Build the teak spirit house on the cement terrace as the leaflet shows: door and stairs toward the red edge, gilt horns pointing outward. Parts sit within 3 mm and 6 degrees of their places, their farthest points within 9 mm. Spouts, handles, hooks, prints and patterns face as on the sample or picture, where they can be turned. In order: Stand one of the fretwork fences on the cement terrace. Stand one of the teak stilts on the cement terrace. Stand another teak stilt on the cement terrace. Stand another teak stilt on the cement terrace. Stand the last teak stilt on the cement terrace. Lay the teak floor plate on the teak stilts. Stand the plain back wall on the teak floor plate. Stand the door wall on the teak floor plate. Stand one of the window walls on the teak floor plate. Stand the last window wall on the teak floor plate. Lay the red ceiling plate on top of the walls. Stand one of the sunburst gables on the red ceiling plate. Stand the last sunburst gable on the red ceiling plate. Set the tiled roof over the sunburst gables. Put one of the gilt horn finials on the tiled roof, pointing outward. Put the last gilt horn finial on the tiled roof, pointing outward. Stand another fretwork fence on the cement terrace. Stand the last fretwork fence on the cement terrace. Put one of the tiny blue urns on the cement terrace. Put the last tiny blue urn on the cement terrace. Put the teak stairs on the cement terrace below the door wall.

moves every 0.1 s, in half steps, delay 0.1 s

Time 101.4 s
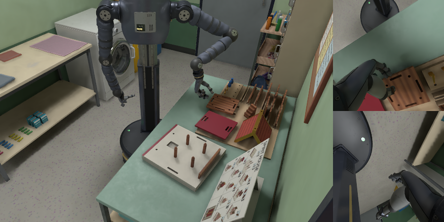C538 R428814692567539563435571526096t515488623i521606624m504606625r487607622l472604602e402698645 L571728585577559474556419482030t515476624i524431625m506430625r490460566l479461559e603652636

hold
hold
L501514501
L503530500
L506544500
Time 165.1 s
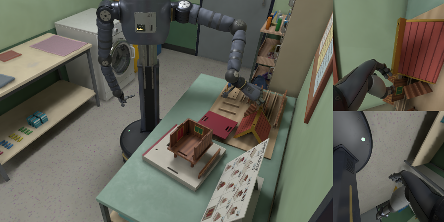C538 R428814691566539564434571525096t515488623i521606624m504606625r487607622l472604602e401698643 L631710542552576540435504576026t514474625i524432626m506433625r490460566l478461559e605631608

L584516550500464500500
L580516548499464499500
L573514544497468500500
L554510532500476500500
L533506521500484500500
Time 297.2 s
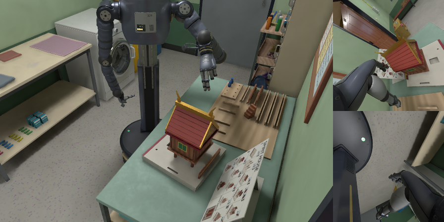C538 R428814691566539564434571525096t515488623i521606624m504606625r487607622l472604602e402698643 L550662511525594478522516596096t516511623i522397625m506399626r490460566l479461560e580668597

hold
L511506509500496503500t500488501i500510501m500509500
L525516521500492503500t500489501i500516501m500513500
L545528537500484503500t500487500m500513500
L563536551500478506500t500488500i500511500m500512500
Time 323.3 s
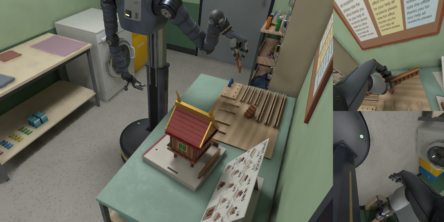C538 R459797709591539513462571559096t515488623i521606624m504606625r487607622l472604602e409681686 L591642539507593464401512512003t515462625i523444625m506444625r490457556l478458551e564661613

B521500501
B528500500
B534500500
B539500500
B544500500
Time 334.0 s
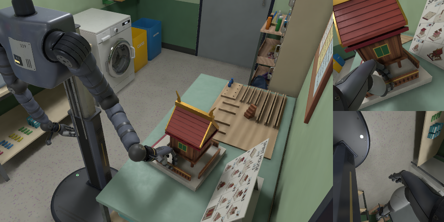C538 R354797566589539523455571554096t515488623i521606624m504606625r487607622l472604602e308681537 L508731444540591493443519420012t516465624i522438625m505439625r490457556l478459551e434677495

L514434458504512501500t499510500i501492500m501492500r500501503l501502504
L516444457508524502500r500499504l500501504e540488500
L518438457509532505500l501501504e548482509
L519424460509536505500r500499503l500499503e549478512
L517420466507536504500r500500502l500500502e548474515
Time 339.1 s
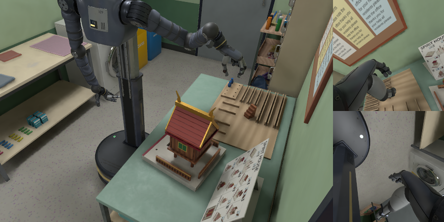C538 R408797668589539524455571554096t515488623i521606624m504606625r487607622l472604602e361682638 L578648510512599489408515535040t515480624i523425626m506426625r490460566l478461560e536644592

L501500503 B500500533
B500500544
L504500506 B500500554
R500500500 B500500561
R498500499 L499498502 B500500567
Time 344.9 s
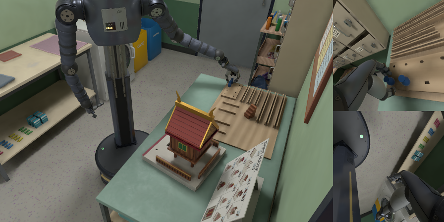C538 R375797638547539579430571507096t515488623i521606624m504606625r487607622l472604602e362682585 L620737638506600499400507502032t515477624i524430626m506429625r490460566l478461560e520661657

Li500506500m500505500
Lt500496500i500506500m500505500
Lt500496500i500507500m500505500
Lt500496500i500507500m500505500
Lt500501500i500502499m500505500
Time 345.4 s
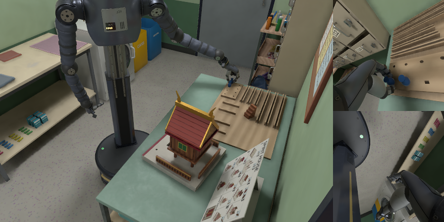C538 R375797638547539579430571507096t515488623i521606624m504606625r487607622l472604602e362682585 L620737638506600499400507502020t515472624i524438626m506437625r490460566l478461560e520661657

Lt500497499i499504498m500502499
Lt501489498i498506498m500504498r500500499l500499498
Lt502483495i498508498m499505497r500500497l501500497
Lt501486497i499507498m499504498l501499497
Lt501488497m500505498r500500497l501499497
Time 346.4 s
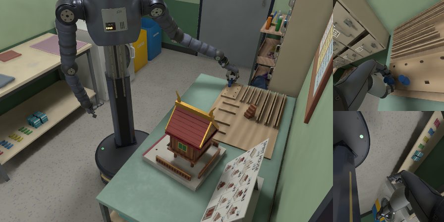C538 R375797638547539579430571507096t515488623i521606624m504606625r487607622l472604602e362682585 L620737638506600499400506502016t515471624i524440626m507439625r491460561l479460555e520661657

L500478500t502486496l500499498
L500456500m499506497
L500428500500502500500i498509497r500499498l500499499
L492424489500512500500t502486496m499507497l500499499
L476444472500524500500t502484495r500499499
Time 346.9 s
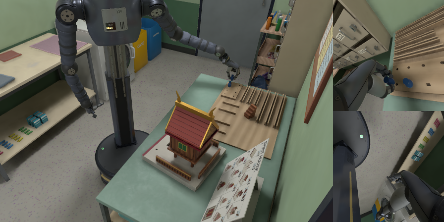C538 R375797638547539579430571507096t515488623i521606624m504606625r487607622l472604602e362682585 L620730638506600499400506502016t515471624i524440626m506439625r490459557l478459552e518659661

L459470452500528500500t502483495i498510497r500499499
L444486432500526500500
L436496421500526500500e472500515
L432500418500526500500m500507497
L432500421500528500500
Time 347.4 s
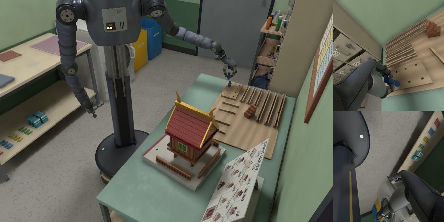C538 R375797638547539579430571507096t515488623i521606624m504606625r487607622l472604602e362682585 L608719624507600498404507526016t515471624i524440626m506439625r490457556l478458551e512655668

L433500420498528501500
L433500420498530501500
L433500420499530503500
L435500419501530502500
L435500419500528500500
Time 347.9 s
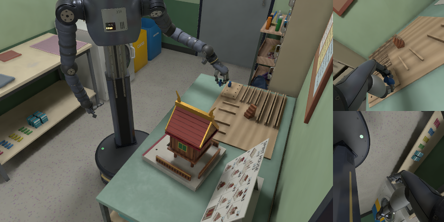C538 R375797638547539579430571507096t515488623i521606624m504606625r487607622l472604602e362682585 L589719602506600496414507551016t515471624i524440626m506439625r490457556l478458551e508656669

L433500420498528501500
L433500420498530501500
L433500420500530500500
L435500419500528500500
L435500419498528501500
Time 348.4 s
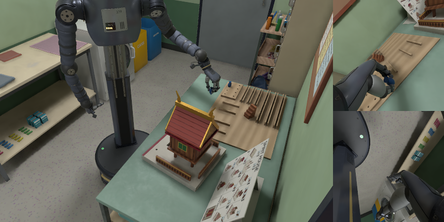C538 R375797638547539579430571507096t515488623i521606624m504606625r487607622l472604602e362682585 L571719580505600495432507573016t515471624i524440626m506439625r490457556l478458551e509659666

L433502420498530501500
L433506420500530500500
L433506420500528500500
L433508420501528502500
L433512420501530502500
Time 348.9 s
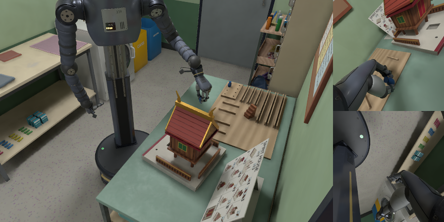C538 R375797638547539579430571507096t515488623i521606624m504606625r487607622l472604602e362682585 L553720557504600494454507588016t515471624i524440626m506439625r490457556l478458551e513665657

L435514419498530501500
L436514421498528501500
L433514420500528500500
L433514420500530500500
L433514420498530501500
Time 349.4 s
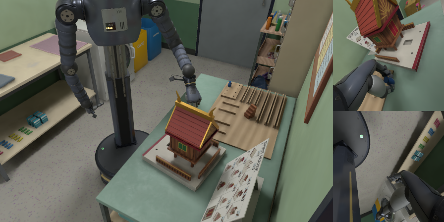C538 R375797638547539579430571507096t515488623i521606624m504606625r487607622l472604602e362682585 L534724535502600494480506598016t515471624i524440626m506439625r490457556l478458551e518671641

L434514422498528501500
L435514423498528501500
L439512426500526500500
L450510438500522500500
L465506459499516503500
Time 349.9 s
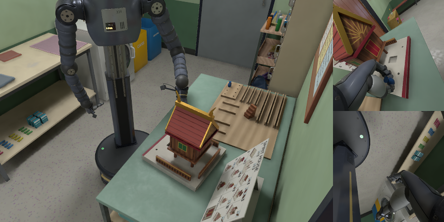C538 R375797638547539579430571507096t515488623i521606624m504606625r487607622l472604602e362682585 L517728514500600494507506600016t515471624i524440626m506439625r490457556l478458551e520675620

L483504480499508503500
L494500492
hold
hold
hold
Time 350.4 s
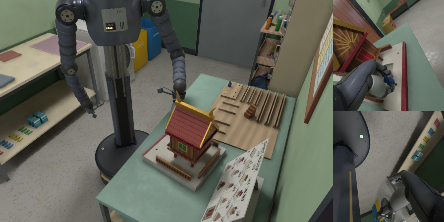C538 R375797638547539579430571507096t515488623i521606624m504606625r487607622l472604602e362682585 L512729508499600494514507599016t515471624i524440626m506439625r490457556l478458551e520676614

L502506499503500501500
L504512498505500504500
L504516498
L504518498502500504500
L501516497
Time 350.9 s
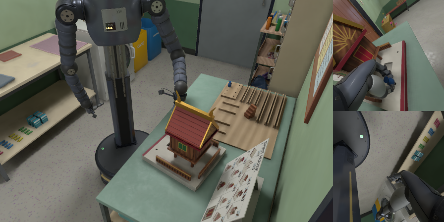C538 R375797638547539579430571507096t515488623i521606624m504606625r487607622l472604602e362682585 L512731507497600496514505599016t515471624i524440626m506439625r490457556l478458551e521676612

L500514500
L500514500
L500516500
L500514500i498510496m500506498
L500512500
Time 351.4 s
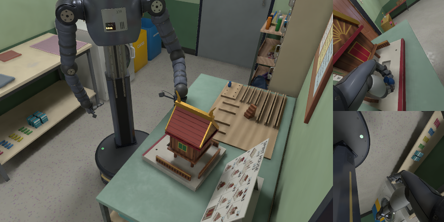C538 R375797638547539579430571507096t515488623i521606624m504606625r487607622l472604602e362682585 L512735507496600496514505599016t515471624i524440626m506439625r490457556l478458551e520676611

L501512502502500499500
hold
hold
L501508502t501491498i499505499m500503499
L501504502500500500500t500499500i500499500m500500501
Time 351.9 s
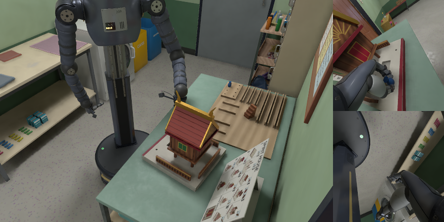C538 R375797638547539579430571507096t515488623i521606624m504606625r487607622l472604602e362682585 L512735507496600496514505599016t515471624i524440626m506439625r490457556l478458551e520676611

L501502502t500501500i500498500m500498500
L500498500t500503500i500497500m500497500
L500486500t500504500i500497500m500496500
L498466501t500508500i500490500m500492500r500501502l500501501
L494438505t500508500i500489500m500490500r500502506l501502505
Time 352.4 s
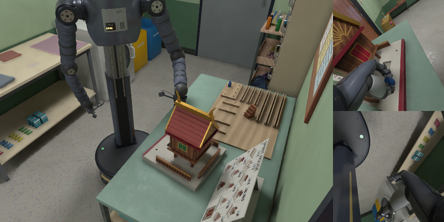C538 R375797638547539579430571507096t515488623i521606624m504606625r487607622l472604602e362682585 L512734507496600496514505599023t515474624i524437626m506436625r490457556l478458551e520676611

L488420511499498498500t500505500r500501505l500502503e501498515
L482440525500490500500r500501503l501502506
L482470539500480500500r500500502
L504490552500470500500r500500502l501501504
L531498560502466499500r500500502
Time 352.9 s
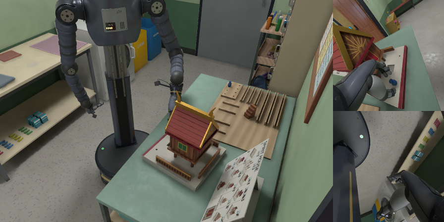C538 R375797638547539579430571507096t515488623i521606624m504606625r487607622l472604602e362681585 L509719514497600495504505600040t514481624i524426626m506426625r490459562l479461558e518676618

L550502566502464499500r500500502
L559502566500462500500r500500502l500500501
L560504563500462500500r500500502
L556504559502464499500r500500502
L552504556502464499500
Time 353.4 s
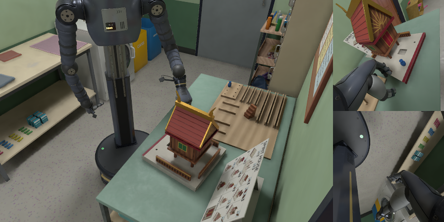C538 R375797638547539579430571507096t515488623i521606624m504606625r487607622l472604602e362681585 L523720531499600494469505595040t514481624i524426626m506426625r490459565l479461560e511676636

L551504555501462497500
L551502555501462497500
L552502556502464499500
L552504556502464499500
L552504556502462499500
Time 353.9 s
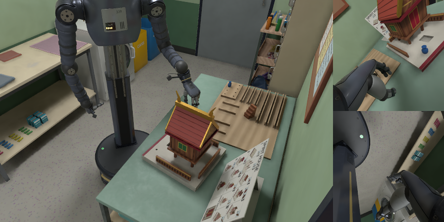C538 R375797638547539579430571507096t515488623i521606624m504606625r487607622l472604602e362681585 L538720547501600495438504578040t514481624i524426626m506426625r490459566l479461560e501675645

L552502556502462499500e471498513
L551502555501462497500e493492517
L553504554501462497500e497494515
L554504555502464499500e500494513
L552502556500464500500e506492512
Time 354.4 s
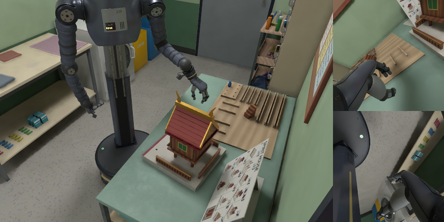C538 R375797638547539579430571507096t515488623i521606624m504606625r487607622l472604602e362682585 L551721561503600496416505554040t514481624i524426626m506426625r490459566l479461560e495674650

L552502556500462500500e501496506
L552502556502462499500
L553502554502462499500e500502496
L553502554502464499500e514498502
L554502555502464499500e516498501
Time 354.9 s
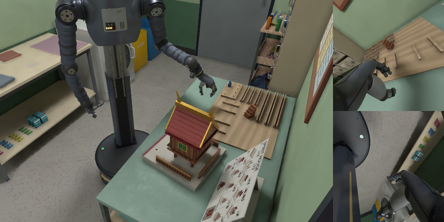C538 R375797638547539579430571507096t515488623i521606624m504606625r487607622l472604602e362681585 L567722577504600498402504518040t514481624i524426626m506426625r490459566l479461560e495673651

L552504556502462499500e507504492
L552502556501462497500e505508484
L551502555501462497500
L553502554500464500500
L553502554500464500500
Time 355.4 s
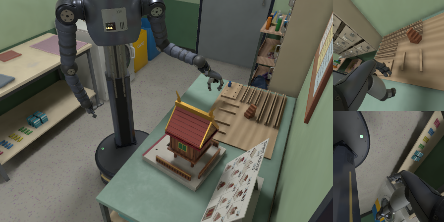C538 R375797638547539579430571507096t515488623i521606624m504606625r487607622l472604602e362682585 L582723593505600500402505482040t514481624i524426626m506426625r490459566l479461560e498674648

L554502555502462499500
L552504556502462499500
L551502555502464499500e531502477
L551502555502464499500e536498479
L554502555502462499500
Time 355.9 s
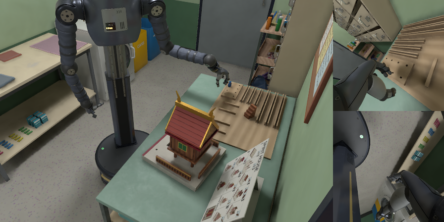C538 R375797638547539579430571507096t515488623i521606624m504606625r487607622l472604602e362682585 L596723608505600502414505449040t514481624i524426626m506426625r490459566l479461560e504676642

L554502555502462499500
L552502556502462499500
L550502553502464499500
L546502548502468499500
L535500536502476499500
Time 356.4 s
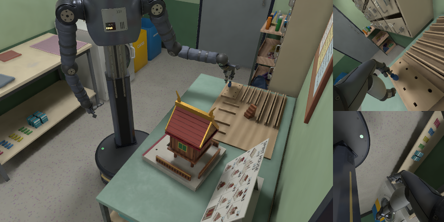C538 R375797638547539579430571507096t515488623i521606624m504606625r487607622l472604602e362681585 L611724624504600504437506423040t514481624i524426626m506426625r490459566l479461560e516674634

L520500521500484500500
L510498511
hold
hold
hold
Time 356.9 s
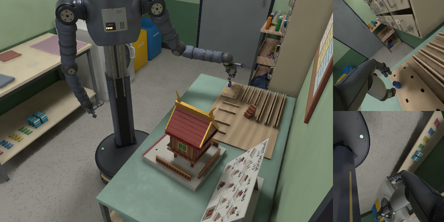C538 R375797638547539579430571507096t515488623i521606624m504606625r487607622l472604602e362681585 L615724628503600505445506417040t514481624i524426626m506426625r490459566l479461560e522672631

L499514498499500498500
L499528498
L497542499
L499548498
L499544498
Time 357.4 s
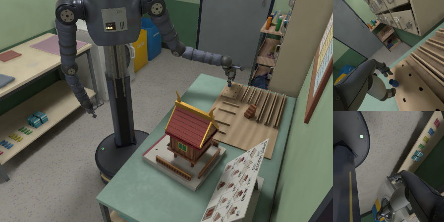C538 R375797638547539579430571507096t515488623i521606624m504606625r487607622l472604602e362681585 L614731628504600504445506417040t514481624i524426626m506426625r490459566l479461560e522673630

L500532500
L501516502
L500504500
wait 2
Lt501495500i500506500m500505500
Li500507500
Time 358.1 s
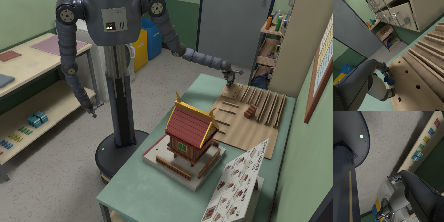C538 R375797638547539579430571507096t515488623i521606624m504606625r487607622l472604602e362681585 L615737628504600504445506417040t514481624i524426626m506426625r490459566l479461560e522673628

Lt500495500i500507499m500505500
Lt500495500i500508499m500505500
Lt500496500i500507500m500505500
Lt500496500m500505500
Lt500495500i500505500m500505500
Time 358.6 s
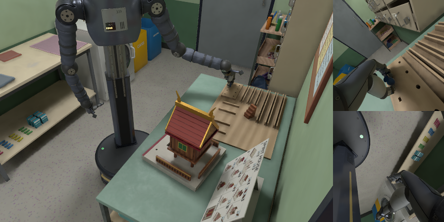C538 R375797638547539579430571507096t515488623i521606624m504606625r487607622l472604602e362681585 L615737628504600504445506417023t515474625i524437625m506434626r490459566l479461560e522673628

Lt500495500i500501500m500505500
Lt500500499m500506500
Lt500498499i500503499m500501499
Lt501491498i499507498m500503498r500500499l500500499
Lt501485496i499509497m500505497r500500497l501500497
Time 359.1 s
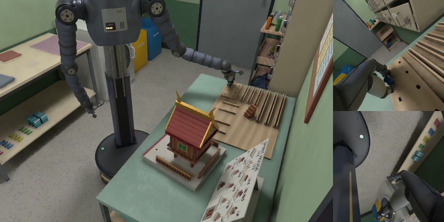C538 R375797638547539579430571507096t515488623i521606624m504606625r487607622l472604602e362681585 L615737628504600504445506417019t515473624i524438626m506439626r490459566l479461560e522673628

hold
Lr500500497
Lr500500497l501500497
Lt502486497m500506498
Li498508498r500500497
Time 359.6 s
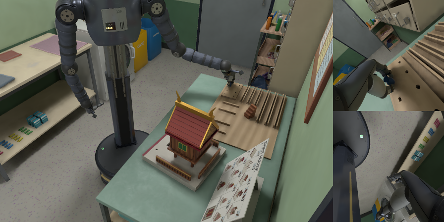C538 R375797638547539579430571507096t515488623i521606624m504606625r487607622l472604602e362681585 L615737628504600504445506417016t515471624i525440626m506439625r490460562l479461556e522673628

Lr500500497l500500498
L500496500t502485496
L500484500i498509497r499499497l500499498
L497470499m499507497e495498516
L487448489500504500500t502484495
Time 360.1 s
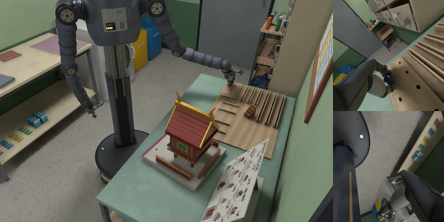C538 R375797638547539579430571507096t515488623i521606624m504606625r487607622l472604602e362681585 L615735628504600504445506417016t515470625i525440626m507439625r490460558l479461553e522673628

L476432472500510500500r500499499l500499499
L455442449500518500500t503483495i498510497
L439462430500524500500t503482494i497510496m500508496r500498499l500499499
L432472421500526500500l500499499
L431474419500528500500m500507497e457512509
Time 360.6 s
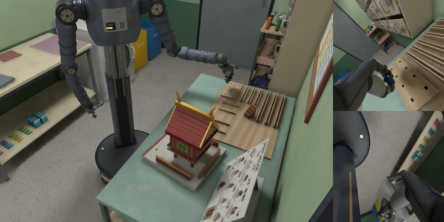C538 R375797638547539579430571507096t515488623i521606624m504606625r487607622l472604602e362682585 L606722617505600504435506424016t515470625i524440626m506439625r490458556l478459551e513676632

L431476419501528502500t502482494e462508509
L432478421501528502500e465508502
L432482421500528500500e467508497
L431486419500526500500e470508495
L431488416498526501500e488502504
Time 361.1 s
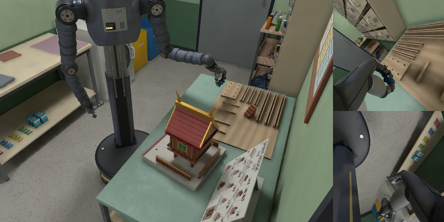C538 R375797638547539579430571507096t515488623i521606624m504606625r487607622l472604602e362681585 L588715597506600503419507442016t516470624i524439626m506439625r490457556l478458551e502679634

L430494417499528503500e501498511
L431498419501528502500e497500499
L431500419500526500500e488506486
L430502417498528501500e490506480
L429500415498528501500t501482494e507504483
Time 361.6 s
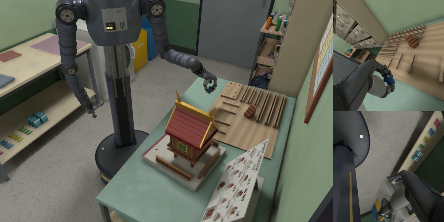C538 R375797638547539579430571507096t515488623i521606624m504606625r487607622l472604602e362681585 L567713572507600502406507466016t516470624i524439626m506439625r490457556l478458551e500679633

L430500417500528500500e517502480
L431502419500526500500e508504471
L432502418501526502500
L430502417499528503500e497508459
L430500417498528501500e510504459
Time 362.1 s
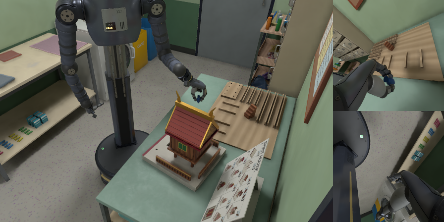C538 R375797638547539579430571507096t515488623i521606624m504606625r487607622l472604602e362681585 L549713552507600500401507489016t515470624i523439626m506439625r490457556l478458551e500681625

L431500419500528500500e515502456
L431504419500526500500e504502451
L431508419499526503500e508500446
L431510419499528503500e514496445
L431514419500528500500e518494443
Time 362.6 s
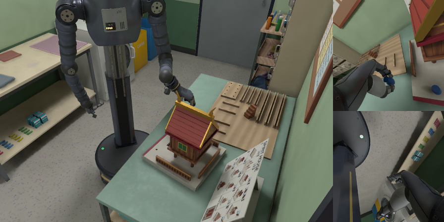C538 R375797638547539579430571507096t515488623i521606624m504606625r487607622l472604602e362682585 L528714527507600499402507518016t515470624i523439626m506439625r490457556l478458551e502682612

L431522419500528500500e511492440
L432526421498528501500t500482495i499511497e511490438
L432528421499526503500e509486435
L434528422501526502500e510480429
L434530422498526501500e493482429
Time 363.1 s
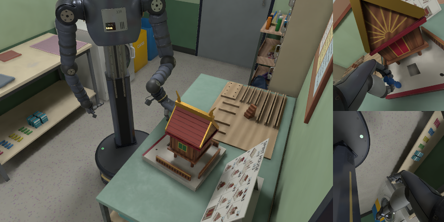C538 R375797638547539579430571507096t515488623i521606624m504606625r487607622l472604602e362682585 L509721504506600498410507542015t514470624i524440626m506439625r490457556l478458551e506679595

L436530421498524501500e472484433
L437528422498520501500e460484433
L443524426498518501500t503482494
L460518444
L477510465
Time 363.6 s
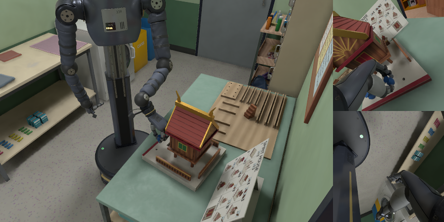C538 R375797638547539579430571507096t515488623i521606624m504606625r487607622l472604602e362682585 L492728483506600496421507560015t513470624i525441626m506439625r490457556l478458551e499674576

L490504485
L498500496
hold
L500500500500502500500
Lt504482494
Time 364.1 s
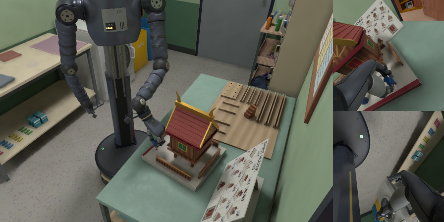C538 R375797638547539579430571507096t515488623i521606624m504606625r487607622l472604602e362682585 L489730478506600496421507561015t514470624i525440626m506439625r490457556l478458551e495672571

hold
hold
L503504501497500504500
L504508500495500507500
L504514500
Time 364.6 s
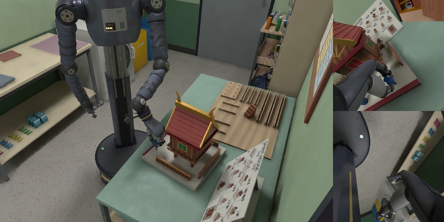C538 R375797638547539579430571507096t515488623i521606624m504606625r487607622l472604602e362682585 L489730478505600495422507562015t515470624i525440626m506439625r490457556l478458551e495672572

L502518499
L500520500
L500518500
L500516500
L500514500
